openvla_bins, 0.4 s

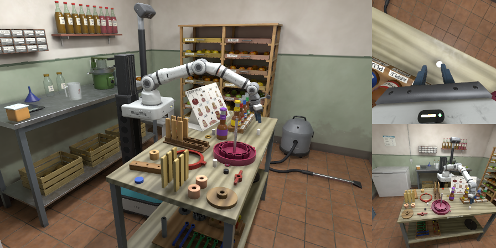R 487 -27 1609, 27 89 37, 8 36 -93, 36. Base. Camera 647, 0 -93 -35

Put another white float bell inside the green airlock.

128 145 125 128 130 129 82 128 128 128
